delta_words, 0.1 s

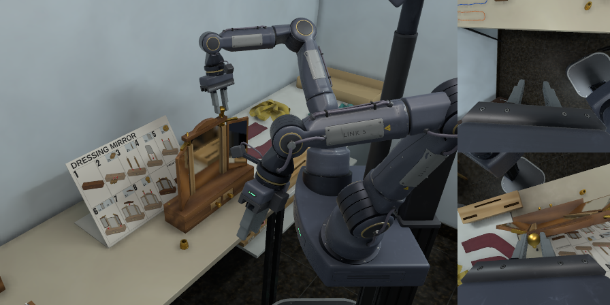R -24 644 1296, 15 97 -18, -77 0 -64, 25. L 44 607 654, -31 94 -13, 57 30 76, 38. Base. Camera 983, 0 54 84, 100 0 0

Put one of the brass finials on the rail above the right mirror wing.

R right 0 tipaway 0 open 11 L right 0 tipaway 0
